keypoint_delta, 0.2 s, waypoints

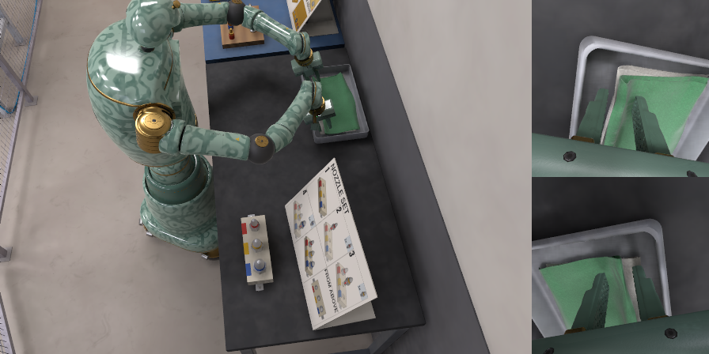R 158 1367 995, 29 96 3, -95 29 -12, 28. L 131 1368 1224, 30 95 3, 95 -30 12, 28. Base. Camera 1402, -4 87 50, 100 4 0

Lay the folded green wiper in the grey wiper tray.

R500487500499500500499500500 L501487500
